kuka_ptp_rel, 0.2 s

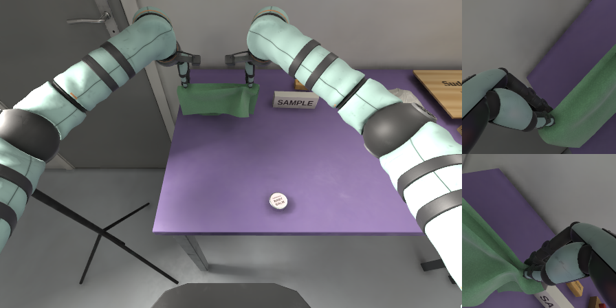R joints 82 25 -48 63 69 -91 71, 683 -56 142, -1 0 -100, 100 5 -1, 0, tips 14 33 105, 19 42 106, 7 42 106. L joints 78 36 -47 70 73 -88 66, 684 132 142, 0 0 -100, -100 6 0, 0, tips 13 -32 106, 18 -42 105, 4 -40 106. Torso joints 221. Base. Head 0 45. Camera 154 0 515, 59 0 -81, 0 -100 0

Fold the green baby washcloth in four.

R: GRIP(0.4)
L: GRIP(0.4)
